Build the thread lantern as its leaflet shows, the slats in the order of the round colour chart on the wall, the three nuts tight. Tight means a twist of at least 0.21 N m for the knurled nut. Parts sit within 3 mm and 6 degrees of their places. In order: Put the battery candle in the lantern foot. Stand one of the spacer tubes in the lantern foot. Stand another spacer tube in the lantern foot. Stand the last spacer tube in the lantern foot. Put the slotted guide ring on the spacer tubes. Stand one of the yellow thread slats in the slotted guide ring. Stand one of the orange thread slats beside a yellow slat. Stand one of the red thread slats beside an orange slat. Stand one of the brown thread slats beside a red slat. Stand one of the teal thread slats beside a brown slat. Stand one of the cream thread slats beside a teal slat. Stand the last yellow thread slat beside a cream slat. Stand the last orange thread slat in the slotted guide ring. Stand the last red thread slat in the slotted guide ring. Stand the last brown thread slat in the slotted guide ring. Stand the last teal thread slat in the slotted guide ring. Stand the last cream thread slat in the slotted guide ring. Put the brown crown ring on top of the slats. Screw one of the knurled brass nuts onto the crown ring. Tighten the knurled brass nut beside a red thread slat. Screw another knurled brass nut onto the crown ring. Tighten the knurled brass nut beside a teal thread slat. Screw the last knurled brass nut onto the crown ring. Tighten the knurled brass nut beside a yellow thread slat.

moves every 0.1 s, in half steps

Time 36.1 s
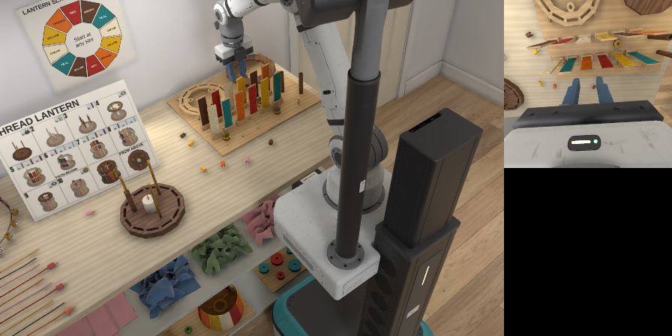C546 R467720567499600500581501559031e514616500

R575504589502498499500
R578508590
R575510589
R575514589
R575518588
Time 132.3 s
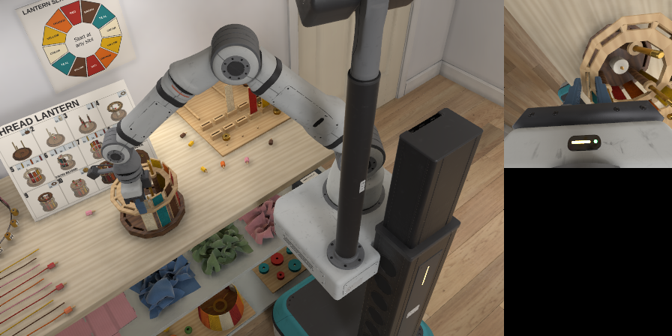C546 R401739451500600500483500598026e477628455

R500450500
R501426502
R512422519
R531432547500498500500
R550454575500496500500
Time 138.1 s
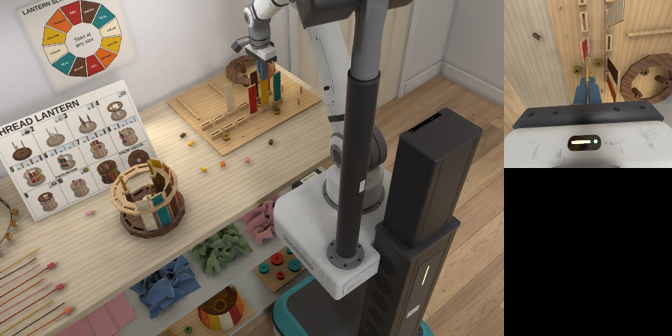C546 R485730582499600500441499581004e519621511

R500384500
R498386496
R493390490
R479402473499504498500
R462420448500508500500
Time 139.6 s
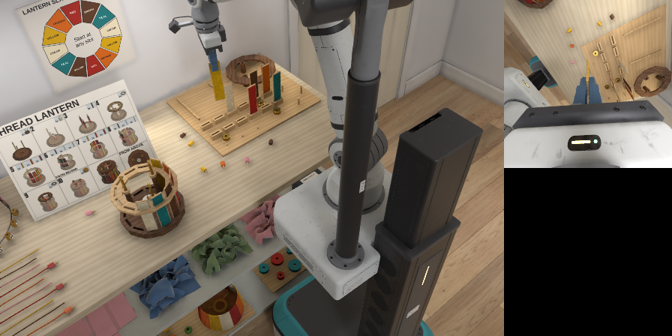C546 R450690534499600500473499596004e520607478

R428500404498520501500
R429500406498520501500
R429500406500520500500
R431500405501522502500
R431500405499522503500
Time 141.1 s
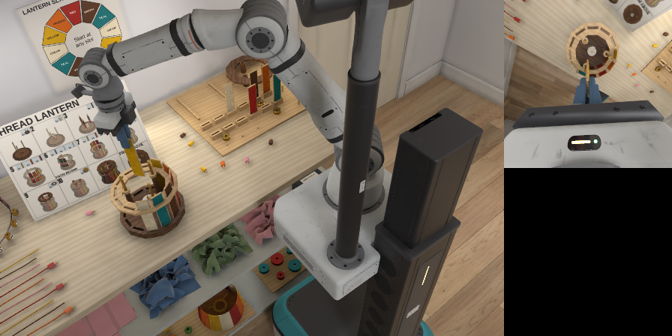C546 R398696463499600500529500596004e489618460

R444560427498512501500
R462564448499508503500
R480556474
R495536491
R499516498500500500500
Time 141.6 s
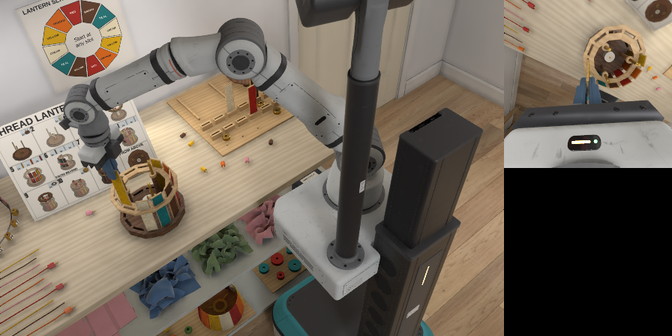C546 R390709452499600500534501594004e480626456

hold
hold
hold
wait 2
R501506502
R503514501
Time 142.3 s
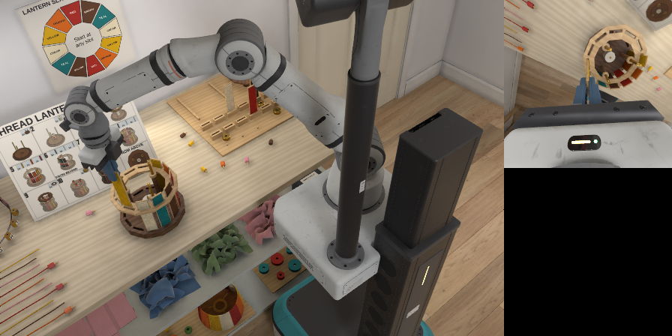C546 R390710452499600500534501594004e480626456

R502520499
R500524500
R500536500
R500552500
R500570500
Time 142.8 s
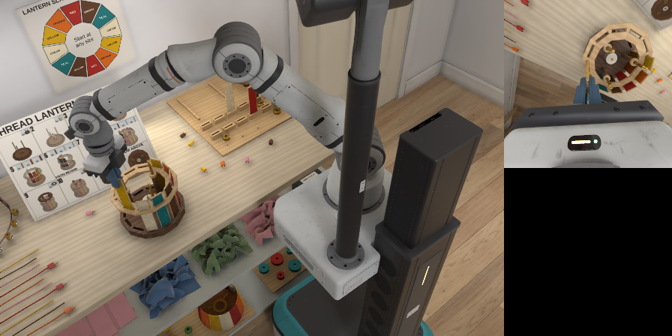C546 R390718452499600500535500594004e478628456

R500578500
R500576500
R500566500
R502548499
R502534499
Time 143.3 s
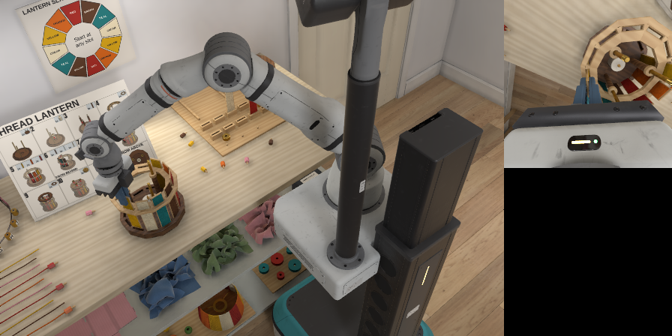C546 R390735452499600500535500594004e472633455

R500524500
R500522500
hold
hold
hold
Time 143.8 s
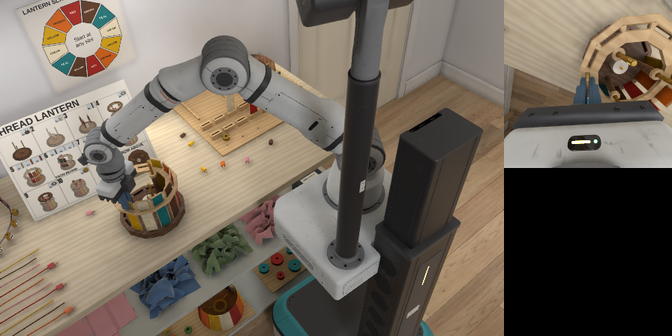C546 R390739452499600500535500594004e471634455

R500502500500500500522
hold
hold
R500502500
hold
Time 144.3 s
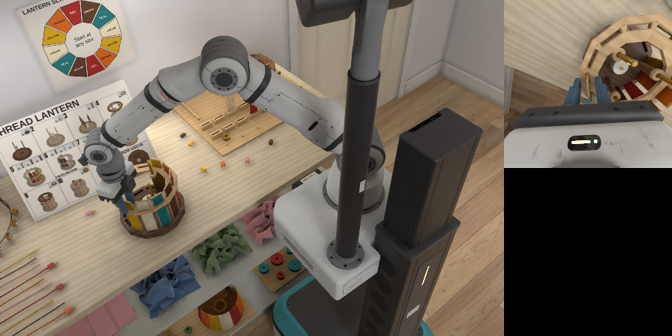C546 R390740452499600500535500594026e471634455

hold
R500490500
R500476500
R508454512500498500500
R520434530500496500500
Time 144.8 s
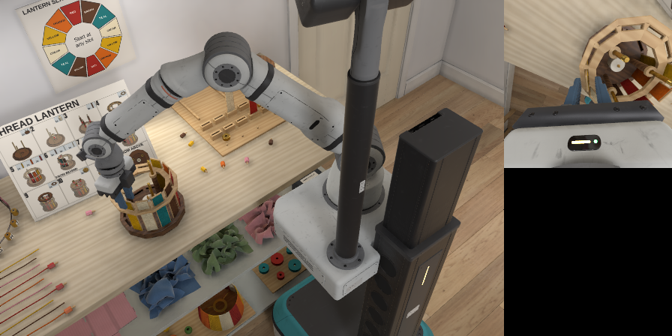C546 R391734453499600500534500594026e473632456

R535428554500494500500
R548438574500490500500
R557456588499486498500
R560470595499482498500
R563480596500480500500
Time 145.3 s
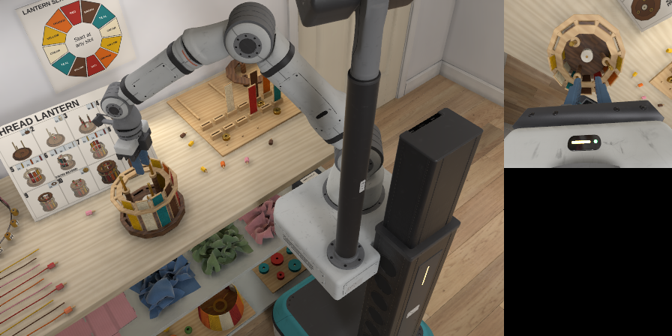C546 R404722473499600499523501597026e485622464

R563484596502478499500
R563488596502478499500
R561492597501478497500
R562496598500478500500
R564496598500480500500
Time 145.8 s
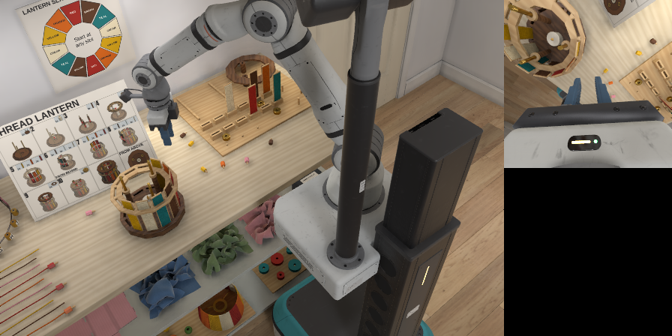C546 R419720498499600499504501600026e496616473

R564498598502480499500
R563500596502480499500
R561500597502480499500
R564498598500480500500
R564498598502480499500
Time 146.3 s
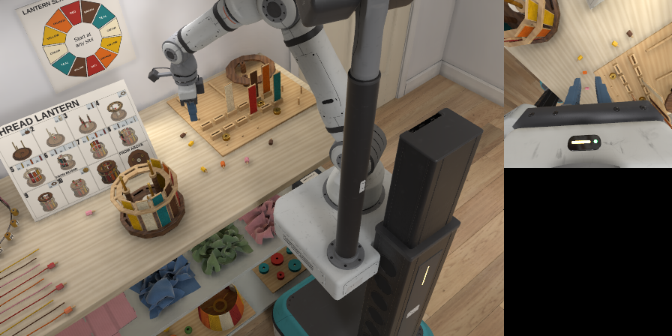C546 R435719522498600499486501599026e504614481

R564500598502480499500
R563500596502480499500
R561500597499480498500
R561500597499480498500
R562500598502482499500
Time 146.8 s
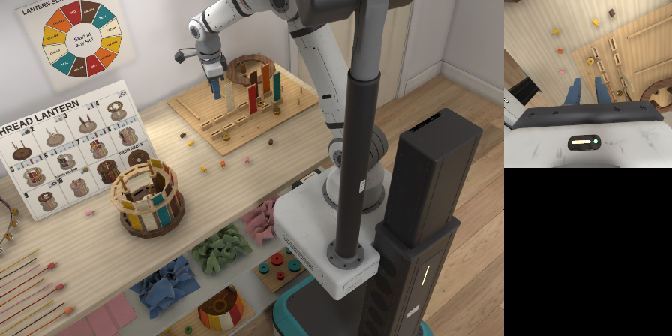C546 R450719547499600499469501595026e509615491

R564500598502480499500
R564500598502480499500
R561502597502480499500
R561500597502480499500
R563500596500480500500
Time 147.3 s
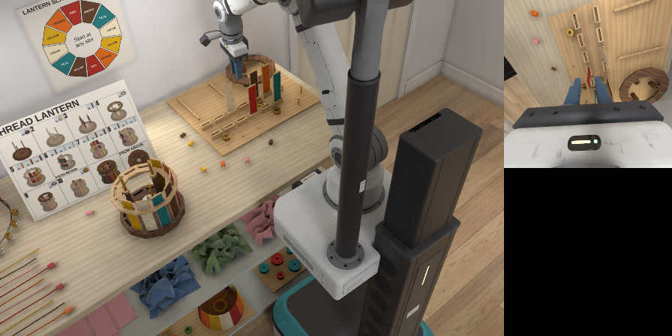C546 R466719571499600500453500588026e513618502

R564500598500482500500
R564506598500484500500
R562508598502486499500
R559518593502488499500
R557530588503490501500
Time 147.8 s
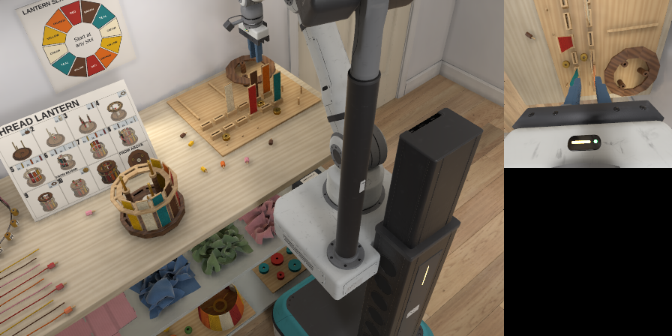C546 R482722595499600500442500582026e517626516

R544540567
R526540538
R509530513
R501514502
hold
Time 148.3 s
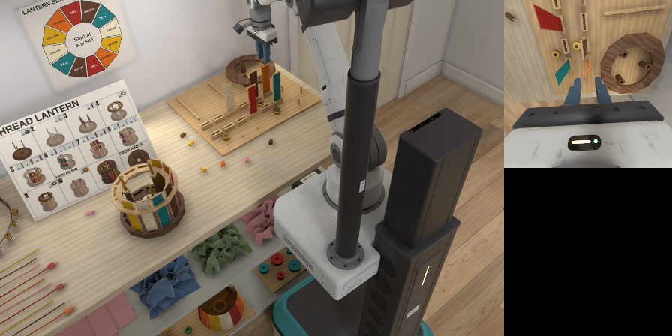C546 R486729603499600500441499581026e518632524

hold
hold
R499512498
R499524498
R499538498
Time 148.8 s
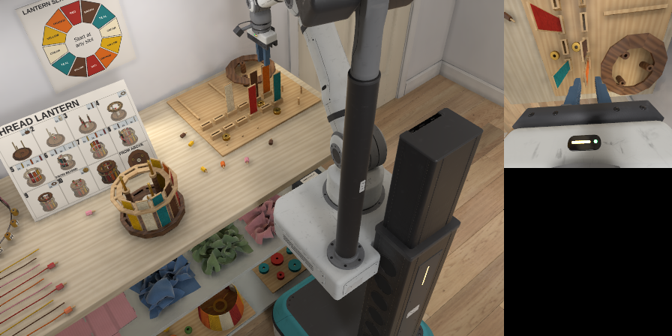C546 R486732602499600500441499581026e518632525

R500540500
R502538499
R500530500500498500500
hold
R500506500
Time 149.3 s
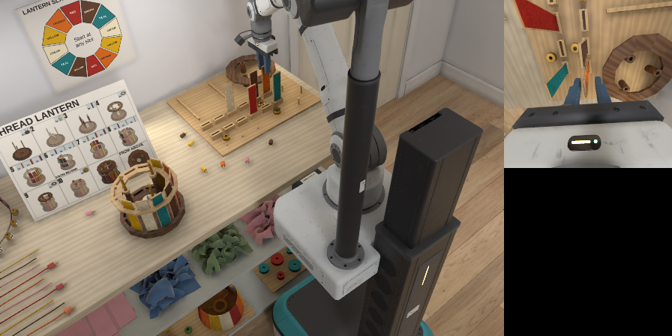C546 R486740602499600500440499580026e517635527

hold
hold
hold
R500500500500500500474
hold
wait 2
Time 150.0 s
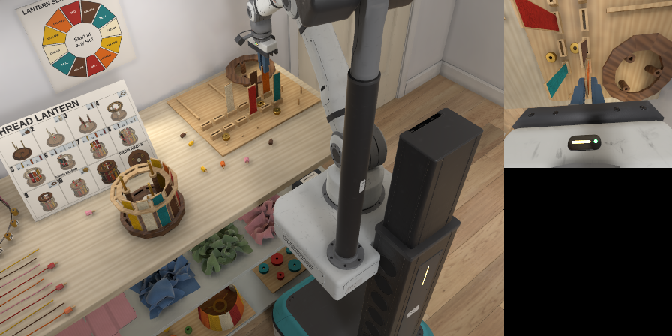C546 R486740602499600500440499580006e517635527

hold
hold
R499496498
R500484500
R500464500
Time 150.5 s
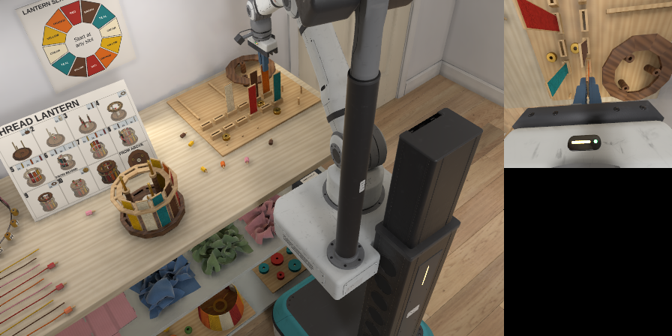C546 R486738602499600500440499580004e517635527

R500432500
R500404500
R500386500
R501384497
R496386493500502500500
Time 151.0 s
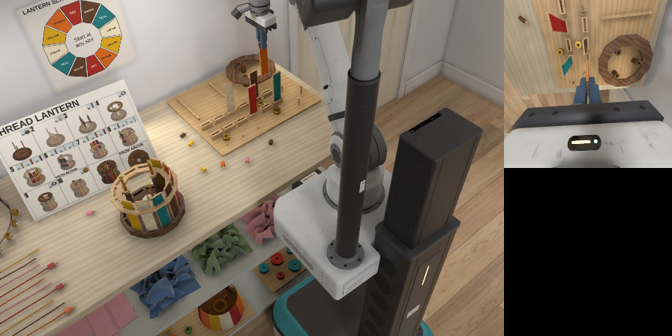C546 R486713602499600501440499580004e520628520

R487392484500504500500
R468410460500508500500
R453430434499514498500
R438450415499520498500
R434464408500526500500
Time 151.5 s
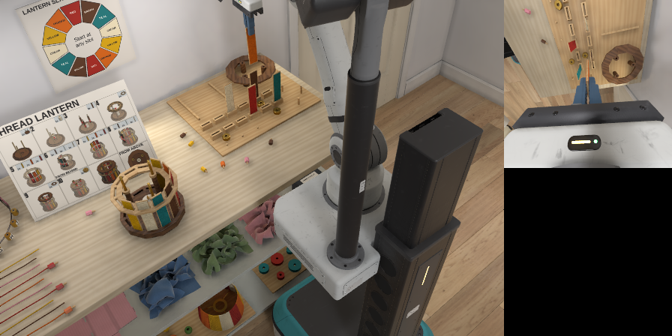C546 R476694588500600501450499587004e519620509

R432478407498530501500
R432482407498532501500
R431488405498532501500
R431490405500532500500
R431494405500532500500
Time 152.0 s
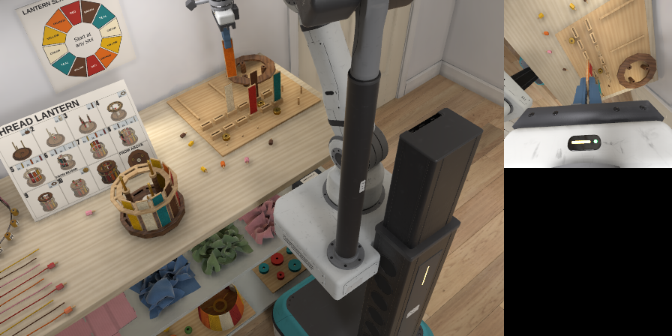C546 R459691564500600501476499597004e516613495

R431496405498532501500
R431498405498532501500
R431498405498532501500
R431500405500530500500
R431500405501530502500
